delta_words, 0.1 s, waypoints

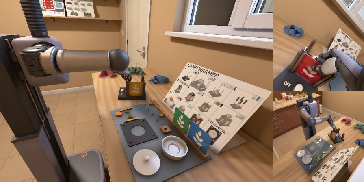R -54 343 807, 19 95 25, 98 -19 -4, 0, tips 13 34 103, 21 43 105, 6 44 105, -8 36 46. Base. Camera 458, 1 47 88, 100 -2 0

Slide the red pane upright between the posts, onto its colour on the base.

R down 2 ccw 1 open 1t504530482i494484491m497486492r500500500 B500500500
